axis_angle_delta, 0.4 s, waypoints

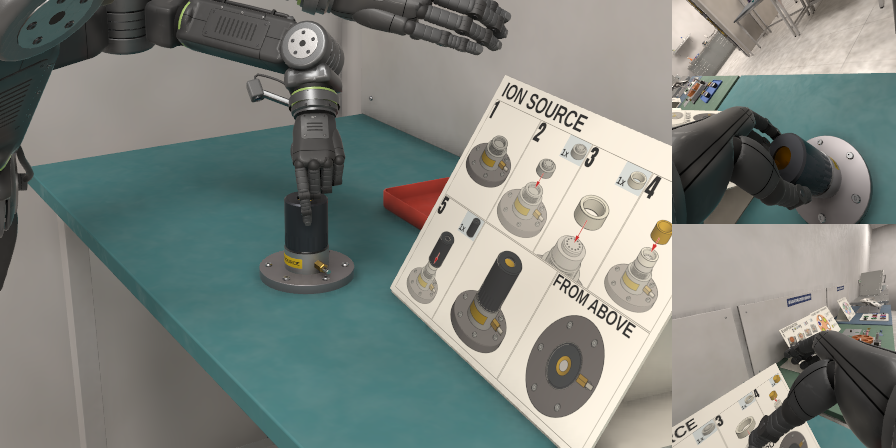R 514 -286 387, 80 17 -58, 36 -90 24, 81, tips 13 -10 103, 18 89 104, 3 90 105, -11 90 102, -24 88 86. L 502 63 94, 1 1 -100, 33 94 1, 37, tips 13 -6 105, 13 -74 105, 5 -37 53, -8 -34 47, -18 -35 43. Base. Camera 47 -1139 575, 35 86 -37, 92 -38 0

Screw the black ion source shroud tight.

right position: 0.0 0.0 0.0; rotation: -0.56 -0.81 -0.16 0.1
left position: -0.1 0.0 0.1; rotation: -0.01 -0.01 1.00 51.5; gripper: 4.1; thumb: 0.1 0.1 0.0; index: 0.0 -0.2 0.0; middle: 0.0 0.0 0.5; ring: 0.0 0.0 0.5; little: 0.0 0.2 0.4
base: 0.0 0.0 0.0
